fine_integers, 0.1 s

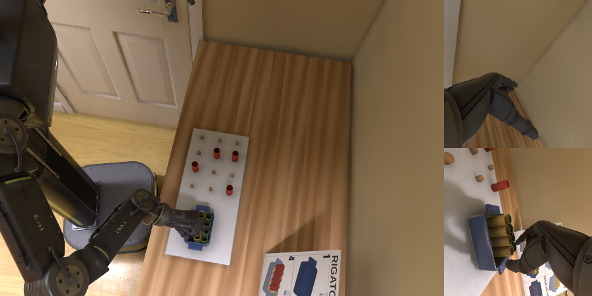R 437 -338 79, 26 -52 -81, 96 19 19, 22, tips 13 15 105, 13 64 106, 5 37 57, -9 34 52, -18 34 47. L 506 136 530, 74 -57 -34, -54 -82 19, 81, tips 13 10 103, 18 -89 104, 3 -89 105, -11 -90 102, -24 -88 86. Camera 476 -567 1165, 6 42 -91, 100 -9 2
43726,-33843,7897,16791,19184,-3055,2219,1297,1527,10457,1311,6358,10573,518,3654,5744,-861,3409,5164,-1812,3351,4669,50579,13553,52999,21883,-5068,14275,8060,1267,1031,10332,1773,-8900,10427,334,-8949,10526,-1054,-9013,10209,-2363,-8791,8572

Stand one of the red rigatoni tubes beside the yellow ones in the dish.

45640,-31625,9695,15411,20353,-2844,3009,1300,1052,10449,1318,6848,10565,519,3658,6186,-863,3372,5378,-1809,3285,4925,50566,13568,53014,21876,-5069,14288,8060,1267,1031,10331,1773,-8900,10427,334,-8949,10526,-1054,-9013,10209,-2363,-8791,8572
